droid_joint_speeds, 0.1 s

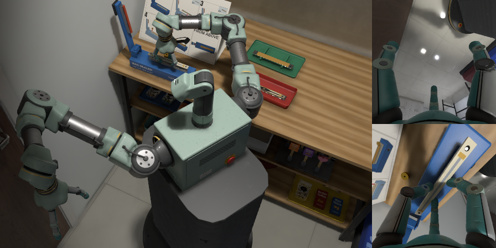R joints 97 34 -93 93 -131 116 79, 553 -206 875, 9 -13 -99, -49 86 -15, 38, tips 0 -10 147, 29 20 146, -30 19 147. L joints 116 31 45 124 10 125 58, 47 504 1051, 0 0 -100, 0 -100 0, 142, tips 0 82 147, 71 -41 147, -71 -41 147. Torso joints 242. Camera -587 496 2187, 49 -34 -80, -57 -82 1

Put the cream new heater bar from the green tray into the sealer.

[-0.04, 0.00, 0.00, 0.01, -0.02, -0.03, 0.02, 0.84, 0.000, 0.000, 0.000, 0.000, 0.000, 0.000, 0.000, 0.000, 0.000, 0.00, 0.00, 0.00, 0.00, 0.00, 0.00, 0.00, 0.00, 0.000, 0.000, 0.000, 0.000, 0.000, 0.000, 0.000, 0.000, 0.000, 0.000]
